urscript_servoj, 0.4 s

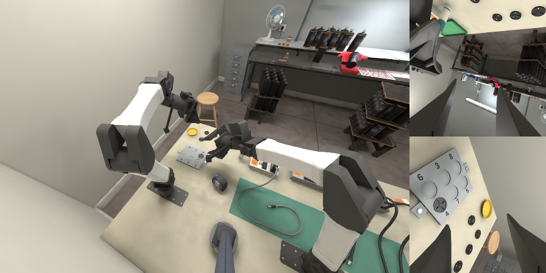R joints 58 22 99 4 77 80, 282 202 935, 23 80 -56, 14 54 83, 75. L joints -21 -18 106 63 39 -46, 339 286 1029, 56 -62 -54, 68 72 -13, 55. Camera -88 34 1445, 61 29 -74, 43 -90 0
servoj([1.0052, 0.3844, 1.7362, 0.0614, 1.3354, 1.3941]) # right
rq_move(0) # right
servoj([-0.3680, -0.3091, 1.8520, 1.0918, 0.6720, -0.8022]) # left
rq_move(69) # left

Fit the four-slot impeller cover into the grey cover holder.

halt
